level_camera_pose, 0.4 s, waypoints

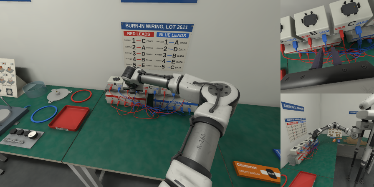R -30 483 623, 7 84 53, 99 1 -15, 26. Base. Head 7 39. Camera 658, 0 63 78, 100 0 0
R493621406507584553599501485026 B500500500 E500500

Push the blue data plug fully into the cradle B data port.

R493623416507584554599501485026
